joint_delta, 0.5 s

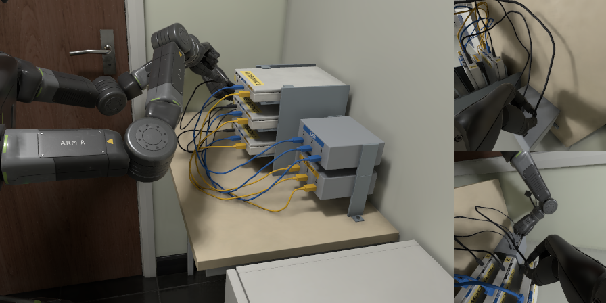R joints 94 -1 -59 80 44 -64 -29, 625 165 235, 77 2 -63, 4 100 8, 0, tips 11 37 124, 16 56 126, 7 45 63, -11 43 56, -22 42 51. L joints 72 29 -8 60 50 -83 -122, 737 388 97, 78 25 -57, 2 91 42, 0, tips 12 -34 125, 16 -53 126, 6 -45 62, -10 -43 56, -22 -42 51. Torso joints 164. Base. Camera 330 -893 576, 27 85 -46, 96 -28 4

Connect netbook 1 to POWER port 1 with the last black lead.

R508497496461514528478500t503505499i500495499m500499503r500499503l501499502 L527489492453494516482501t503491498i501503499m500501504r500501503l501501501 T499 B500500500
